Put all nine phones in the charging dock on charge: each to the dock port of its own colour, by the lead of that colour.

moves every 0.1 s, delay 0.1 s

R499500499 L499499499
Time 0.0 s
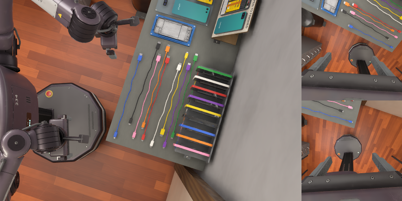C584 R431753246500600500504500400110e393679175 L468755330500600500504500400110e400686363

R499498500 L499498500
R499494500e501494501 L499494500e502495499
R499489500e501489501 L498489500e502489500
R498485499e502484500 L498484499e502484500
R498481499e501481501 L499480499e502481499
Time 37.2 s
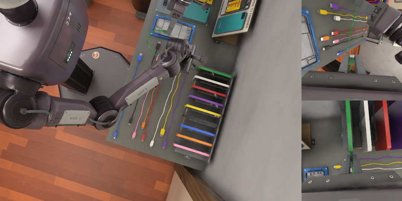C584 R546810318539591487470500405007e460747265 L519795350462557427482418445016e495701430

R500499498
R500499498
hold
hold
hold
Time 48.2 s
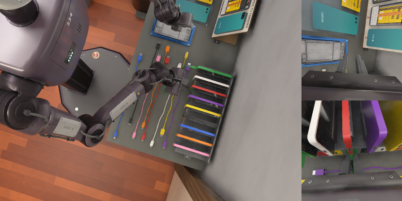C584 R543827297563575480470500405008e447754251 L542807363550586506584453473021e456743424

hold
hold
hold
hold
R509498495e506497498
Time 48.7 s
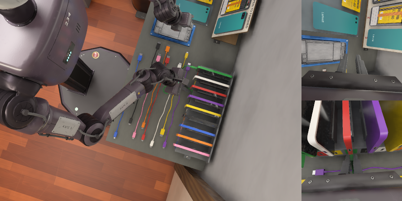C584 R543827297562576480470500405008e447754252 L542807363550586506584453473021e456743424

R504498497
R500498498
R498498499
R498498499
R498498499
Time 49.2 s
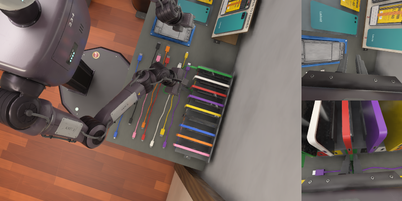C584 R543827297563575480469500405008e447753250 L543808362550586506584453473021e456743424

hold
hold
R498498499500500499510
R497498499500500499509
hold
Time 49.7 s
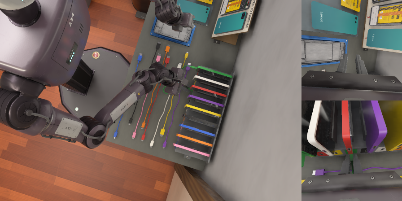C584 R543827297563575480470501405008e447753250 L543807363550586506584453473021e456743424

hold
R497498500
R496494501
R491488503
R481478505
